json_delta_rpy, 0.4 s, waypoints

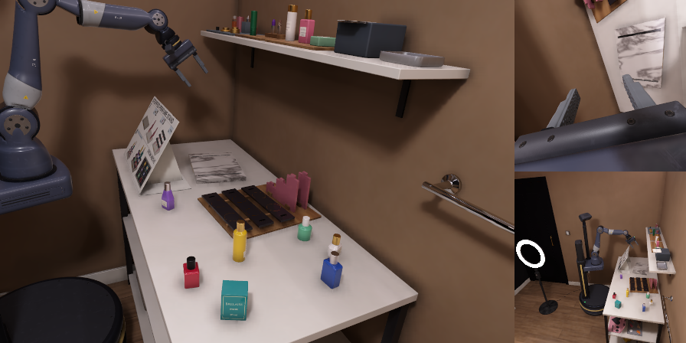R 609 -151 398, 54 -28 -79, -74 28 -61, 69. Base. Camera -144 -1251 605, 65 65 -40, 73 -69 7

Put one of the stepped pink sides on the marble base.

{"arm": {"position": {"x": 74.3, "y": 30.4, "z": -44.9}, "rotation": {"roll": 20.7, "pitch": 1.8, "yaw": -12.1}}}
